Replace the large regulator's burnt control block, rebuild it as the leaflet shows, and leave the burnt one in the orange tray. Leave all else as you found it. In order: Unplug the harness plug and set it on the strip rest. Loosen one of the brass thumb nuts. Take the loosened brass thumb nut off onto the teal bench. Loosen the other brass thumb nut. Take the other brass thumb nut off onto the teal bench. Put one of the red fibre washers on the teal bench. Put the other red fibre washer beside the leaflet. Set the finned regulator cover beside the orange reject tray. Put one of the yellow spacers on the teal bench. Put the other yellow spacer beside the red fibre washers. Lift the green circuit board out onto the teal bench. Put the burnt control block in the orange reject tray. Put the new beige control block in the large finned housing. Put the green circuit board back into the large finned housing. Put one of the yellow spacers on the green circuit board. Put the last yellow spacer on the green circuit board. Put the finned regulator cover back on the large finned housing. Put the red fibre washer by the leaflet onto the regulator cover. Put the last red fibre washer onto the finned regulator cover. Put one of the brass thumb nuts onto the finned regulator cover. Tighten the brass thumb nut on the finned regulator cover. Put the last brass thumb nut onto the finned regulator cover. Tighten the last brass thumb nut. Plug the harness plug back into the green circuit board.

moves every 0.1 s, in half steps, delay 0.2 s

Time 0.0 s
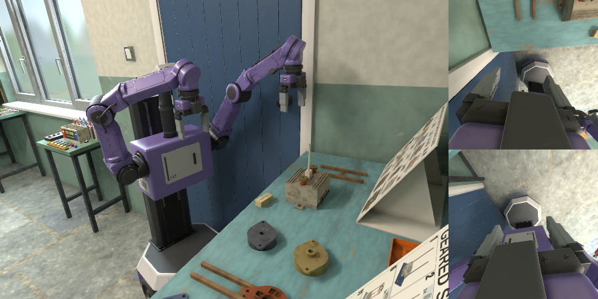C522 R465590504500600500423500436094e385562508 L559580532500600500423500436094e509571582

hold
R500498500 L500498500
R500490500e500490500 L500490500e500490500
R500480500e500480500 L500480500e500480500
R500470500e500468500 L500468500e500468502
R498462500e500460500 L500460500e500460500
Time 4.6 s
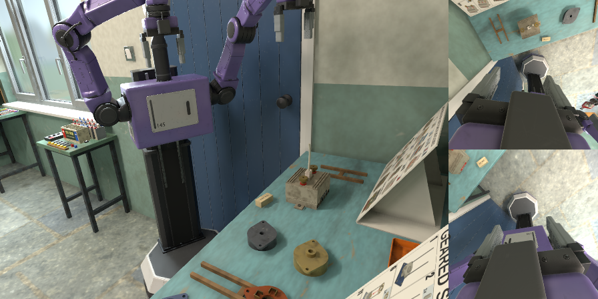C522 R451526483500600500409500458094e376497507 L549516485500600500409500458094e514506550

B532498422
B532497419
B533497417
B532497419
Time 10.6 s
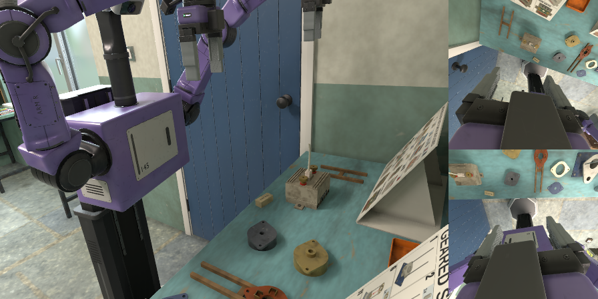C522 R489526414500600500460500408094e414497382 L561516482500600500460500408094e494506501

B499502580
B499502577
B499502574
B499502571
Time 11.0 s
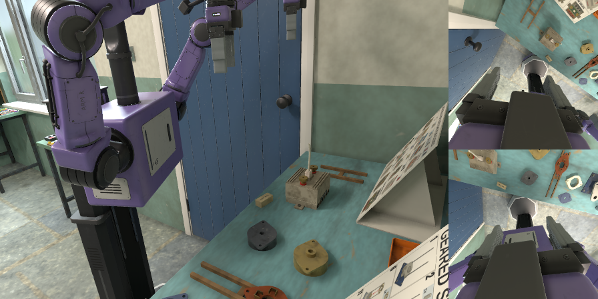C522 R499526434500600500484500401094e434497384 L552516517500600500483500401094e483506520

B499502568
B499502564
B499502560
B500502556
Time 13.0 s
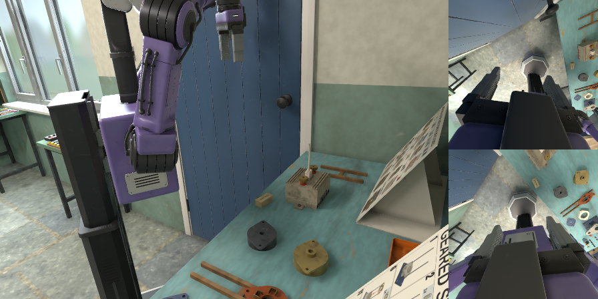C522 R503526480500600500535500406094e473497406 L508516577500600500534500406094e444506547

hold
R514524498500510500460e524508490 B500500500
R529552496500520500460e550520479
R547582495500530500460e574532469
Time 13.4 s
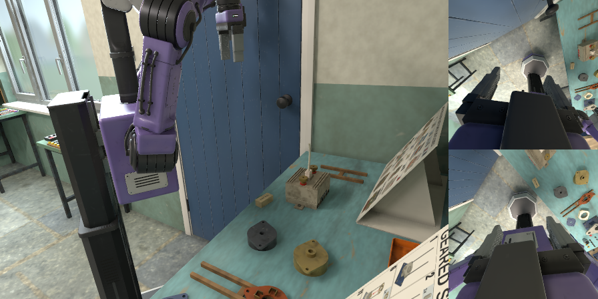C522 R503526480500600500534500406094e472497406 L508516578500600500534500406094e444506547

R560600493500536500475e584544469
R562608492500540500500e579546472
R562610494502542500500e560540479
R562608494501542496500e541530486
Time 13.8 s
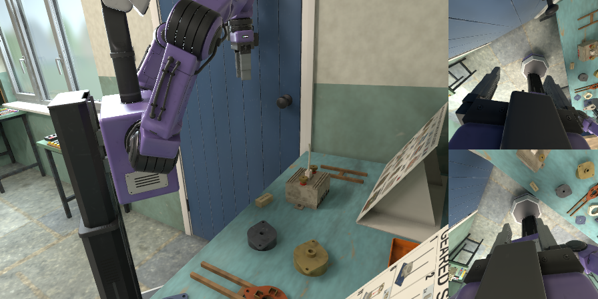C522 R512542479500600500514500401054e485503401 L508516578500600500534500406094e444506547

R562608494500540490500e530522492
R566604492498540475500e516512501
R568602490494538463500e504500513
R569600489489538454500e497492532
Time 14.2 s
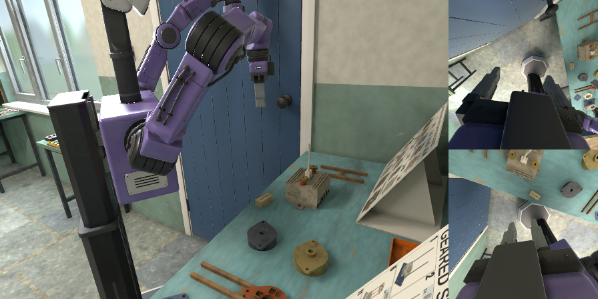C522 R524563477504600499487499401033e494509399 L508516578500600500534500406094e444506547

R569598489485538451500e496488554
R569596487481538451500e496488578
R567592486479536454500
R555578486482532461500
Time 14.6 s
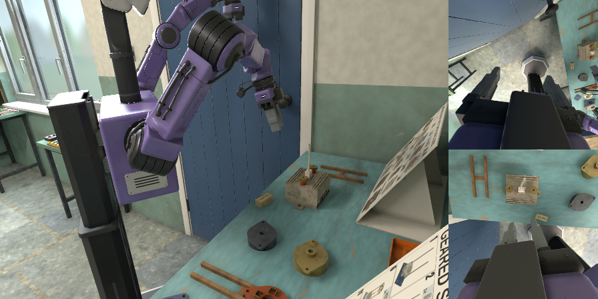C522 R537583475530594487462499408033e495509404 L508516577500600500534500406094e444506547

R542558488485524469500
R523530494491514482500
hold
hold
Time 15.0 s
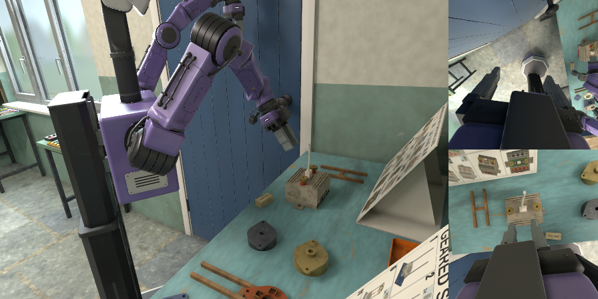C522 R547597473546583469444500417033e494508422 L508516578500600500534500406094e444506547

hold
hold
R511516494
R523534485500502500500
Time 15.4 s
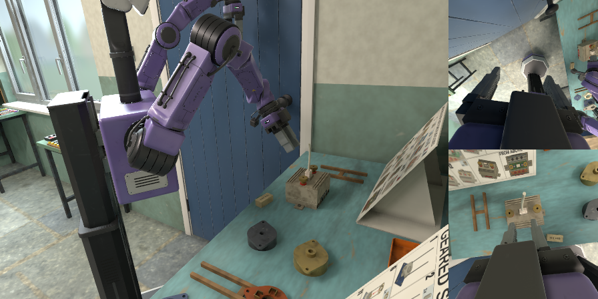C522 R547597473547582468443500418033e494509425 L508516577500600500534500406094e444506547

R534556475
R541564472
R537562473
R530550478
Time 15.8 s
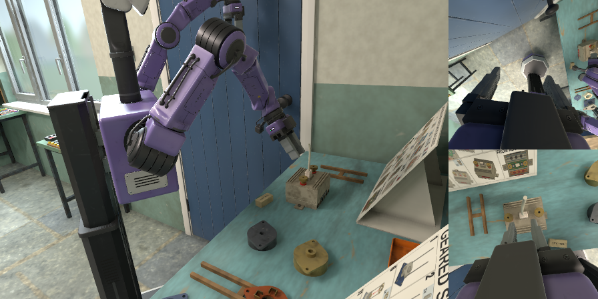C522 R552605470547582467443500418033e496511425 L508516578500600500534500406094e444506547

R521538483e520520499
R516530486e518518499
R509518493e512512498
R505508497
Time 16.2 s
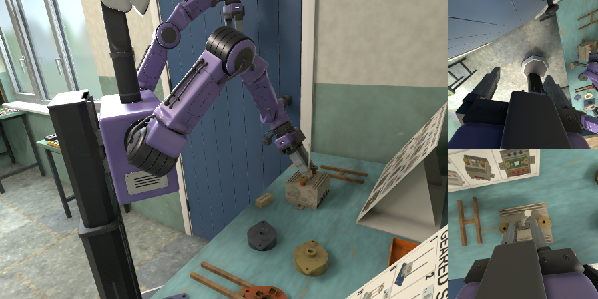C522 R558614466547582467443500418033e501516426 L508516578500600500534500406094e444506547

hold
hold
hold
R500500500500500500468
